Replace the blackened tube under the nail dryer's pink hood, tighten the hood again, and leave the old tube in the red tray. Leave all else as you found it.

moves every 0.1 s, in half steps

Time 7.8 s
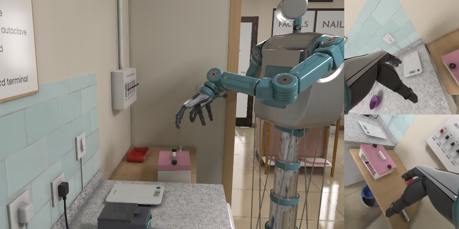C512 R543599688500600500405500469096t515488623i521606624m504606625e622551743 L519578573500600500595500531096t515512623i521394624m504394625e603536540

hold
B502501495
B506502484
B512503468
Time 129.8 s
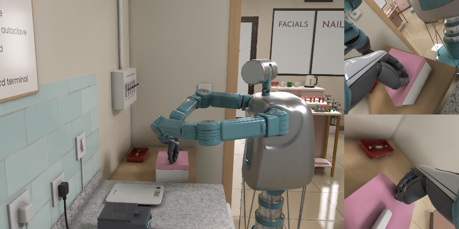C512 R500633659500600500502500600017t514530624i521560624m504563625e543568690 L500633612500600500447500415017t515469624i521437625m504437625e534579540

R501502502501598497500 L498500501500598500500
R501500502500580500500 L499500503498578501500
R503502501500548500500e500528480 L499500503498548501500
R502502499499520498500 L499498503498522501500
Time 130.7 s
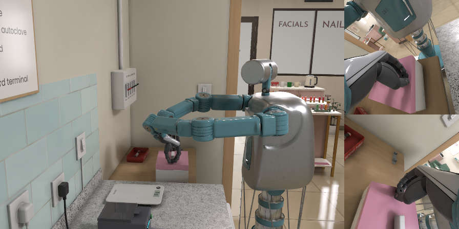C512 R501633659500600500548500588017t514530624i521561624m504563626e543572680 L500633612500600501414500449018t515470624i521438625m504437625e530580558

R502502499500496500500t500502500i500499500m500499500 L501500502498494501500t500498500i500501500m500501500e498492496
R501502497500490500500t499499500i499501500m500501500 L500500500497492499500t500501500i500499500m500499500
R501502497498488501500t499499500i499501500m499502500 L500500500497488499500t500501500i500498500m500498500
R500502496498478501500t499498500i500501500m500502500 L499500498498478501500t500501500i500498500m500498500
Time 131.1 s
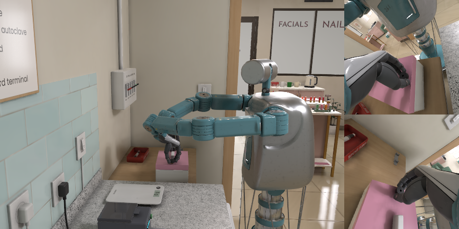C512 R501633659500600500542500591021t514528624i521563625m503565626e543571681 L500633612500600500418500443022t515472624i522436625m504435625e530579557

R500500496500460500500t499498500i500502500m500503500e502472514 L501500497500460500500t500502500i500497500m500497500
R500500496500438500500t500494500i500507500m500506500 L502500499500436500500t500505500i500494500m500495500
R501500497500414500500t501495500i500508500 L502500499500414500500i500494500m500495500e519492408
R502500499500400500500i500507500 L501500502500400500500
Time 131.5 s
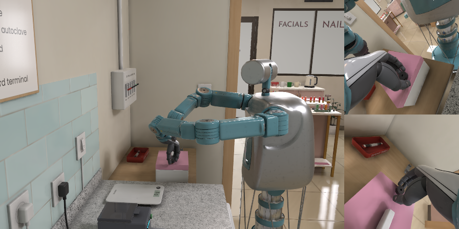C512 R501633658500600500493500600033t514523624i521571625m503571626e543566687 L500633612500600499455499411032t515477624i522430625m504430625e533578543

R502498499500394500500i500502500 L501500502500392500500
R502498499500398500500 L501500502501396502500e528454432
R502500499500412500500m501500499 L501498502501410502500i500500501
R502500499500424500500i500499500 L501498502502422499500e515436480
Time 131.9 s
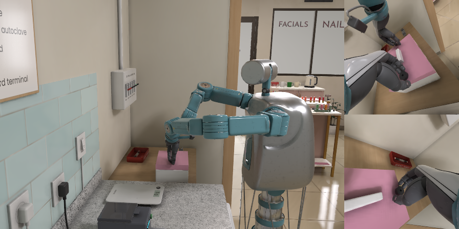C512 R501633658500600501432500573034t515522624i521572625m504571625e546560700 L500633612499600499522499403034t515477624i522428625m504429625e538570529

R502500499500428500500 L501500502502428499500e508452494
R502500499498428501500 L501500502502428499500e504478498
R502500499497430499500 L499502503502426499500
R501500502499426498500 L497500503500422500500
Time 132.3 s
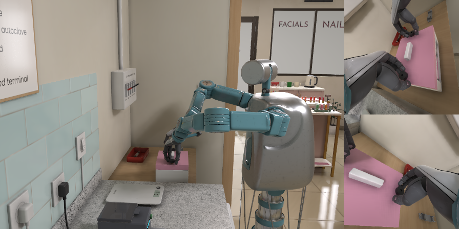C512 R501633657500600500405500530034t515522624i521571625m504571625e550558712 L501633613501600499567499426034t515477624i522429626m504429625e539564528

R501500502500414500500e535498566 L497498503501412502500
R503500501500404500500 L497498503501402502500
R503498501500404500500e534494555 L496498502501402502500
R501502502499408498500 L496500502500406500500
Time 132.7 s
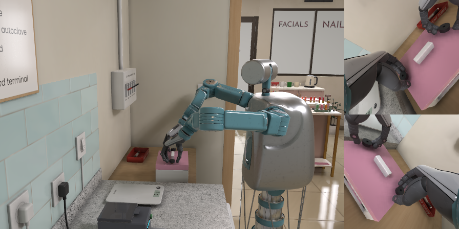C512 R502633658500600501407501465034t515522624i521571625m504571625e557557724 L500633613500600500599500483034t515477624i522429626m504429625e535565537

R499500503497418499500 L496500502500418500500
R499498503498430501500 L498500501500428500500e484502565
R500498500499438503500 L500500500500436500500
R500500500501436502500e499558516 L499500498500436500500
